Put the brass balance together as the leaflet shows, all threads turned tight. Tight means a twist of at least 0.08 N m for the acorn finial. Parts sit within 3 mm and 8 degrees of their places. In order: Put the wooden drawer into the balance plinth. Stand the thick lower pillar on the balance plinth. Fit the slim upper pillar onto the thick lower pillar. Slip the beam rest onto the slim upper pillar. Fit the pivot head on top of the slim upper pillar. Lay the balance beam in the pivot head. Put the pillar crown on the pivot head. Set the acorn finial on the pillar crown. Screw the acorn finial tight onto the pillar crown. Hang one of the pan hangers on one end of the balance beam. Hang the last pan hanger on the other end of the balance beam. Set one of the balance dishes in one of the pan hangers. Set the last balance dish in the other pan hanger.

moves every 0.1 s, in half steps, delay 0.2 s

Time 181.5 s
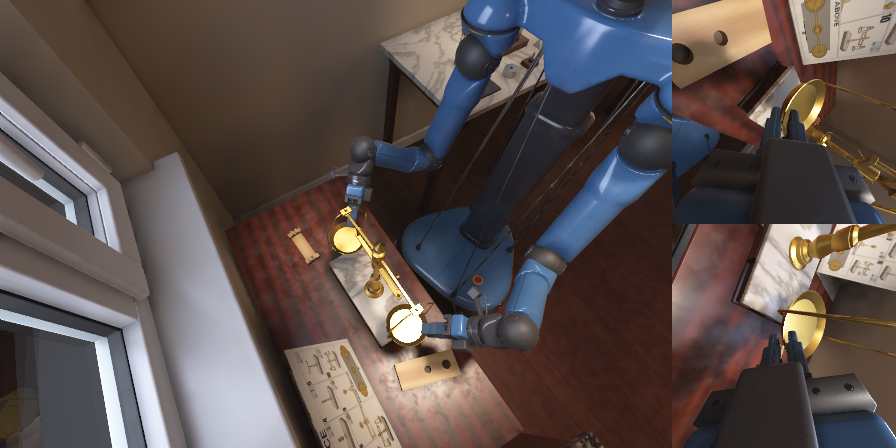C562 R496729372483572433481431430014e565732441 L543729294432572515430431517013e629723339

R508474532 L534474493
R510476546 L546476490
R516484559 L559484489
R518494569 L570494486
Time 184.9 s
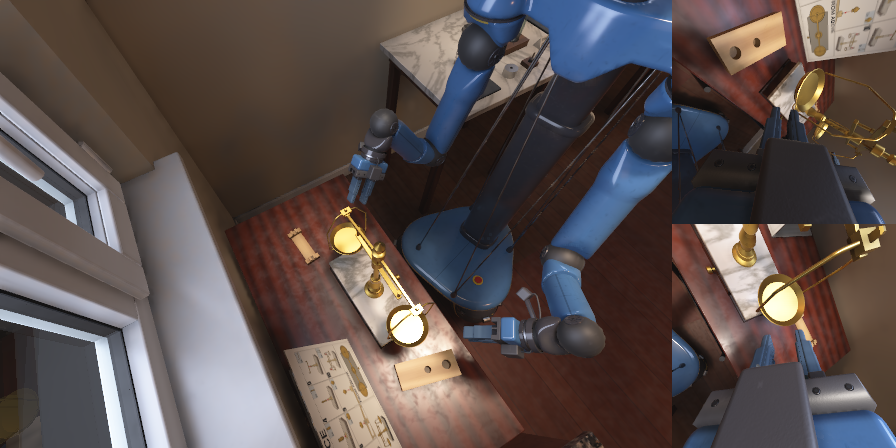C562 R500708382467577445417449479033e566724440 L566714289432572515430431517013e637717337

R500462500e501462502 L500460500e501462502
R500462500e503462501 L500462500e501462502
R500462500e503460501 L500462500e501460502
R501458502e500460500 L500458500e501460502
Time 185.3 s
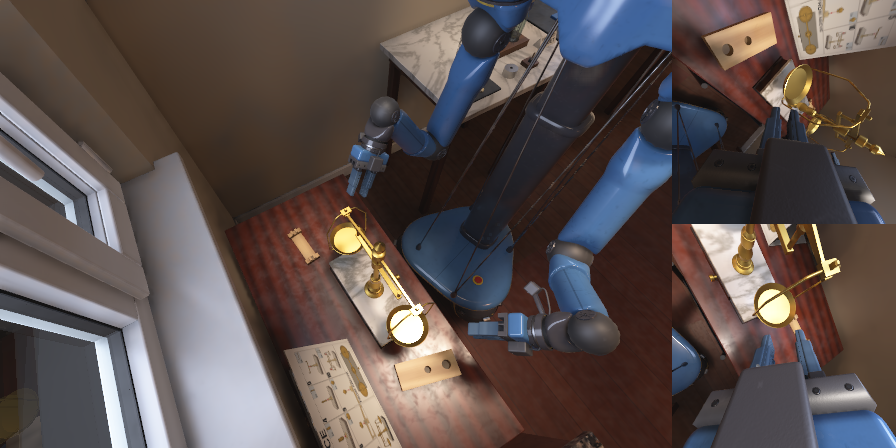C562 R500699382467577445417449479033e565715440 L566705289432572515430431517013e637708337

R501460502e501460502 L500460500e501460502
R500466500e506462504 L500466500e502462505
R500480500e511468506 L500478500e503470507
R500492500
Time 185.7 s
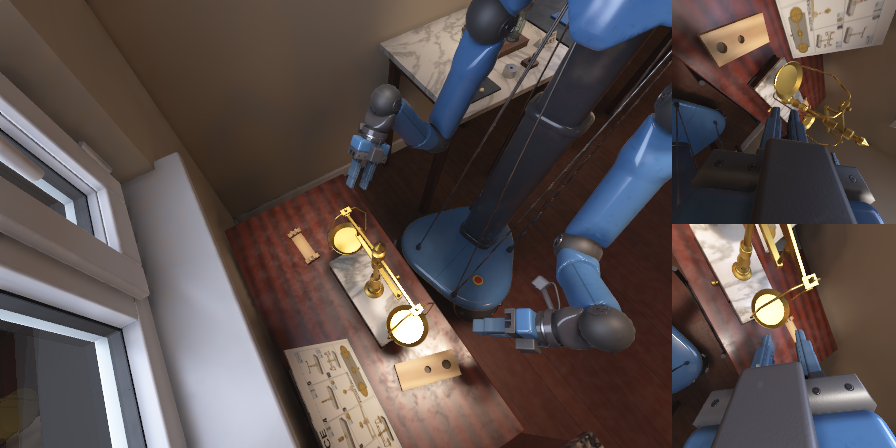C562 R500690382467577445417449479033e565706440 L566696289432572515430431517013e637699337

R500498500
L500500500
hold
hold
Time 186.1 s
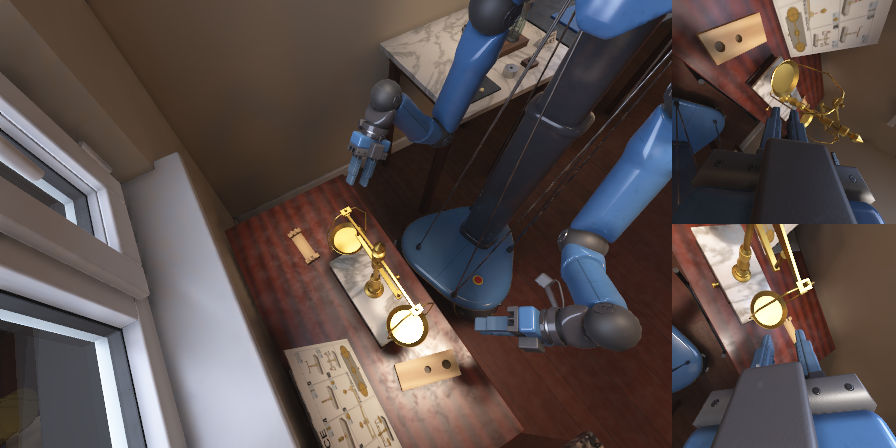C562 R501688382467577445417449479033e567702440 L566693289432572515430431517013e638695338

R499494494498512495500
R500490487493526490500
R499488478488542483500
R497484470486556478500
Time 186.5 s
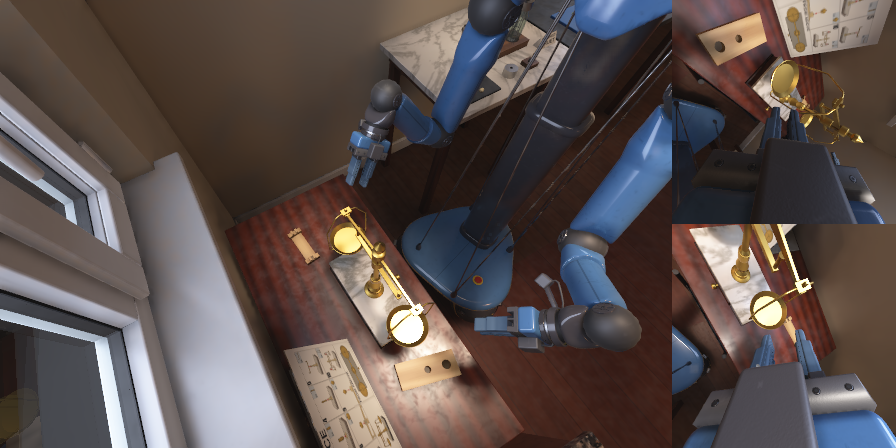C562 R500687382466577446415450483033e566702440 L566693289432572515430431517013e638695338

R497480464480564476500
R496480462476568476500
R497480464474568477500
R497478464473568479500
